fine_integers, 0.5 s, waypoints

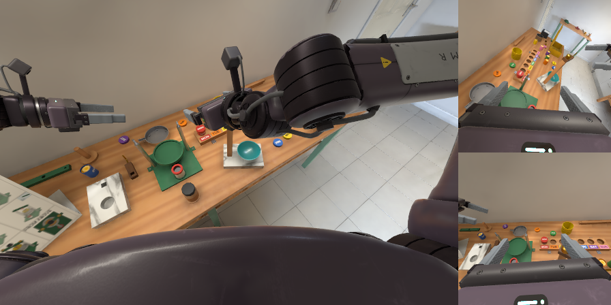R 448 40 392, 73 50 -47, 57 -82 0, 110. L 468 312 353, 50 -70 -51, -67 -68 29, 110. Base. Camera 124 -1 657, 54 -2 -84, -4 -100 0
44779,3953,39233,-23524,-7322,-14069,10967,46774,31236,35343,21962,-6946,10465,11000,0,0,0

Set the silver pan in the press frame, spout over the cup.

44782,3954,39245,-23520,-7322,-14070,10967,59984,28006,25857,24857,-3520,7320,11000,6,-17,1
